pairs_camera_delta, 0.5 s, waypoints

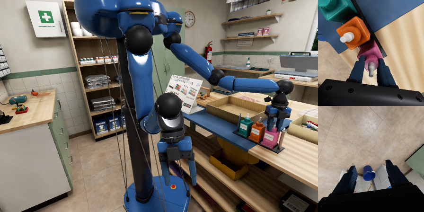R 64 218 462, 16 98 6, 95 -14 -27, 69. L 608 118 825, 5 93 36, 98 2 -18, 31. Base. Camera 555, -5 -93 -36

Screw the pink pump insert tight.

R: position x=+0 y=+0 z=+0 | L: position x=+1 y=+0 z=+0 rotation rx=+0.6 ry=+11.1 rz=+4.1 grip=-5 | base forward=+0 left=+0 turn_left=+0.0
